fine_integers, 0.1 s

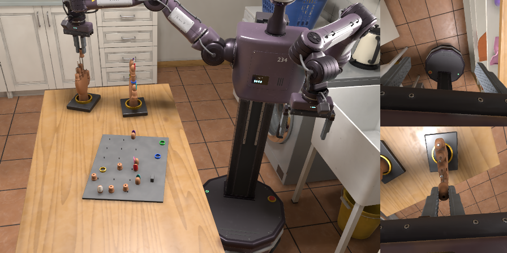R 33 -792 1131, 0 0 -100, -8 -100 0, 16. L 538 61 1184, 0 0 -100, 0 -100 0, 110. Base. Camera 1448 -215 1829, -81 -5 -59, -11 99 6
3278,-79207,113100,-31369,1227,31,1579,53782,6085,118415,-31394,7,27,11000,0,0,0

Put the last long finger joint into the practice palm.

3320,-79174,112716,-31366,1246,45,43,53790,6070,118414,-31405,6,10,11000,1,1,1
